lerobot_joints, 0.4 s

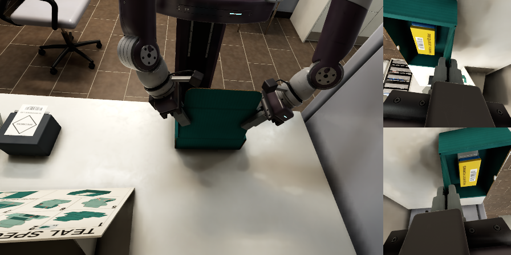R joints 2 43 24 82 48 39 47, 517 -102 158, 6 47 -88, -100 0 -7, 8. L joints 2 52 12 87 57 41 39, 518 79 149, 5 -55 -83, 100 0 6, 8. Torso joints 750. Base. Camera 845 -141 607, -55 11 -83, 4 99 10
{"right_j1.pos": 2.2, "right_j2.pos": 43.0, "right_j3.pos": 23.8, "right_j4.pos": 81.7, "right_j5.pos": 47.9, "right_j6.pos": 39.1, "right_j7.pos": 47.1, "right_grip.pos": 8, "left_j1.pos": 1.6, "left_j2.pos": 51.8, "left_j3.pos": 12.4, "left_j4.pos": 87.4, "left_j5.pos": 56.7, "left_j6.pos": 41.2, "left_j7.pos": 39.3, "left_grip.pos": 8, "t1.pos": 750.3, "forward.pos": 0.0, "left.pos": 0.0, "turn_left.pos": 0.0}

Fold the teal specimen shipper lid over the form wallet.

{"right_j1.pos": 2.5, "right_j2.pos": 14.0, "right_j3.pos": 66.5, "right_j4.pos": 83.5, "right_j5.pos": 113.8, "right_j6.pos": 31.2, "right_j7.pos": -29.6, "right_grip.pos": 4, "left_j1.pos": 1.8, "left_j2.pos": 35.1, "left_j3.pos": 38.0, "left_j4.pos": 99.9, "left_j5.pos": 120.5, "left_j6.pos": 40.5, "left_j7.pos": -39.2, "left_grip.pos": 4, "t1.pos": 747.0, "forward.pos": 0.0, "left.pos": 0.0, "turn_left.pos": 0.0}
